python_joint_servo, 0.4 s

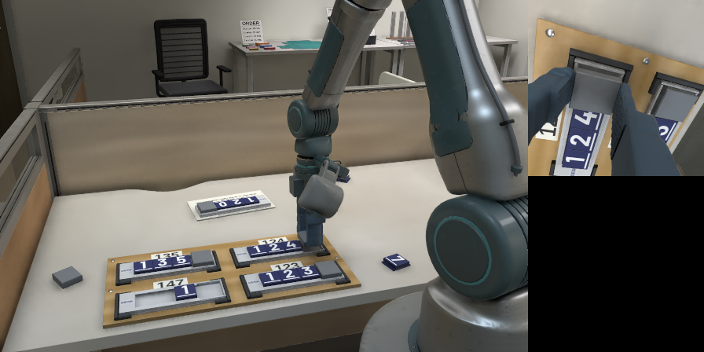R joints -3 23 127 2 36 -78, 418 28 42, -11 1 -99, -98 17 11, 43. Torso joints 60. Base. Camera -323 473 532, 84 -38 -38, -41 -91 0
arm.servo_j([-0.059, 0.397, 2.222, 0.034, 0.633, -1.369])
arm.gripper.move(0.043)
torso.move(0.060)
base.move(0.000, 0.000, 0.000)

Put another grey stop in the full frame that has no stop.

arm.servo_j([-0.058, 0.420, 2.226, 0.035, 0.607, -1.370])
arm.gripper.move(0.053)
